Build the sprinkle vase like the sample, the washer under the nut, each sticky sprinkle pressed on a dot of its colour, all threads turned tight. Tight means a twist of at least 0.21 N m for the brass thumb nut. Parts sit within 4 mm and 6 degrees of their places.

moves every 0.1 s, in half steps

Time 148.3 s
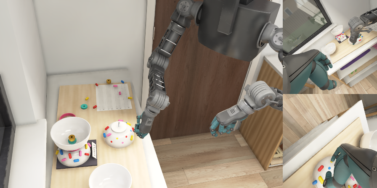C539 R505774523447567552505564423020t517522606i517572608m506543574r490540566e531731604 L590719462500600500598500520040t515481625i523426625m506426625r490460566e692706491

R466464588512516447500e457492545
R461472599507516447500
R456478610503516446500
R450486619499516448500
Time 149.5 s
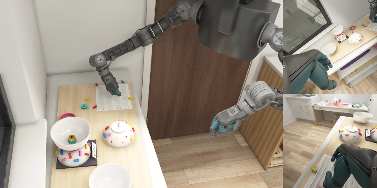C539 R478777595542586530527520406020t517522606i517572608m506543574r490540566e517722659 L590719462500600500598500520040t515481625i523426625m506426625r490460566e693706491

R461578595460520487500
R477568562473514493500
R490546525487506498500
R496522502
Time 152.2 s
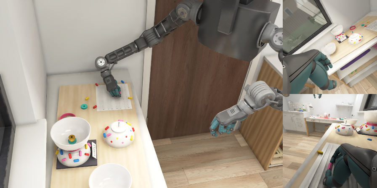C539 R480795609550587504511498401013t518526606i518564608m506543574r490540566e527727665 L590719462500600500598500520040t515481625i523426625m506426625r490460566e692706491

Rt499502499i501498498m500500498r500500499
R501502503m500500497r500500497
R502498501t499504499i500498499m500500497
R500490500m500500497r500500497
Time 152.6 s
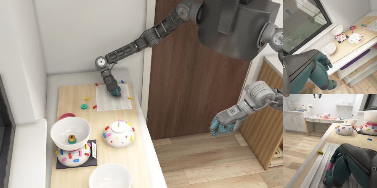C539 R480795609550587504511498401011t518528606i518564607m506543571r490540563e527727665 L590719462500600500598500520040t515481625i523426625m506426625r490460566e692706491

R500482500t499502500m500500497r500500497
R500482500t499500500r500501498
hold
Rt500500499
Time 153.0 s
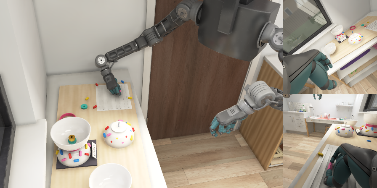C539 R480792609550586504512498401011t517527606i518564607m506543568r490541560e527726667 L590719462500600500598500520040t515481625i523426625m506426625r490460566e692706491

hold
hold
R482488480503508502500
R463474455508516506500
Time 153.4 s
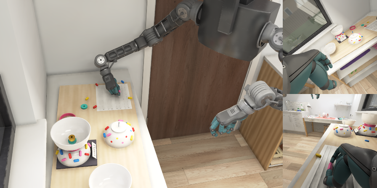C539 R479792608550587504509499400011t518527606i518564607m506543568r490541560e526726666 L590719462500600500598500520040t515481625i523426625m506426625r490460566e692706491

R446458431513526509500
R436450420519536511500
R437450423523542513500
R444452433523546516500
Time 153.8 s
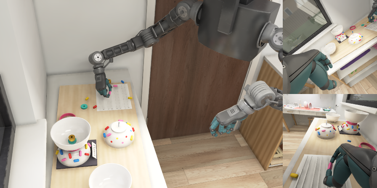C539 R466782592544590505484513402011t518527606i518564607m506543568r490541560e521725661 L590719462500600500598500520040t515481625i523426625m506426625r490460566e692706491

R456456448520548516500
R462460459519548518500
R466462469518548520500
R469460474514548522500
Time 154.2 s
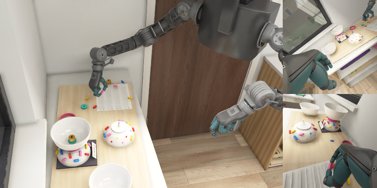C539 R456773582533594505449522417011t518527606i518564607m506543568r490541560e519723660 L590719462500600500598500520040t515481625i523426625m506426625r490460566e692706491

R476460481512548525500
R482458488508546527500
R486452493503544531500
R489448495500542532500t501502500i501497499
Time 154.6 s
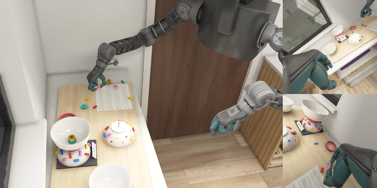C539 R451762579511599502418510444011t518527606i518564607m506543568r490541560e521724662 L590719462500600500598500520040t515481625i523426625m506426625r490460566e692706491

R493456495499532526500m500501499r500500499
R498470496498520518500i500496499
R500486500499510509500i500497499
hold
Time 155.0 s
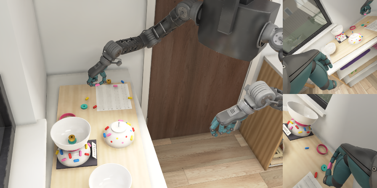C539 R450756578500600500410500455011t519528607i518564608m506544567r490541560e524726662 L590719462500600500598500520040t515481625i523426625m506426625r490460566e692706491

R500500500t499501499
Rr500500501
Rm500500501
hold
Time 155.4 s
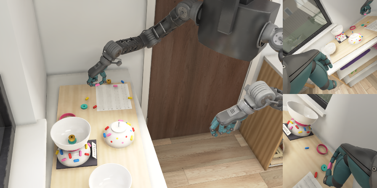C539 R450756578500600500411500455011t518528607i518564608m506544568r490541560e524726662 L590719462500600500598500520040t515481625i523426625m506426625r490460566e692706491

Re511514488
Re526532469
R500500500e535540456
R499500502e538540451
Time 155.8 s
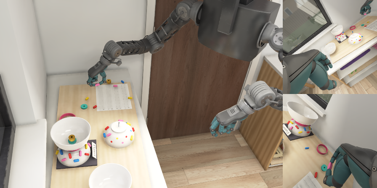C539 R450756578500600500411500455011t518528607i518564608m506544568r490541560e528731657 L590719462500600500598500520040t515481625i523426625m506426625r490460566e692706491

Re538536448
R499502502e537532446
Re537528443
R500500500500502500500e533524445
